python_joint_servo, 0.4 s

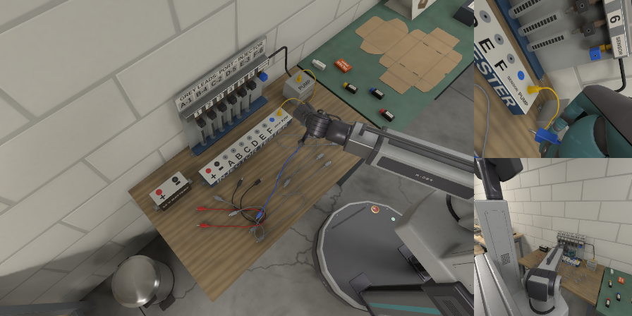R joints -31 84 58 -42 -64 26, 622 206 952, 4 -50 -86, 99 13 -3, 0, tips 17 42 122, 15 65 123, 7 32 70, -8 29 64, -17 31 56. Torso joints 696. Base. Camera 199 753 1949, 38 -20 -90, -50 -87 -2
arm.servo_j([-0.547, 1.459, 0.058, -0.737, -1.109, 0.446])
arm.gripper.move(0.000)
arm.move_thumb(0.017, 0.042, 0.122)
arm.move_index(0.015, 0.065, 0.123)
arm.move_middle(0.007, 0.032, 0.070)
arm.move_ring(-0.008, 0.029, 0.064)
arm.move_little(-0.017, 0.031, 0.056)
torso.move(0.696)
base.move(0.000, 0.000, 0.000)

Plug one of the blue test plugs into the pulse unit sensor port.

arm.servo_j([-0.692, 1.344, 0.157, -1.105, -1.110, 0.465])
arm.move_thumb(0.019, 0.062, 0.112)
arm.move_index(0.018, 0.044, 0.117)
arm.move_ring(-0.008, 0.029, 0.063)
arm.move_little(-0.016, 0.031, 0.057)
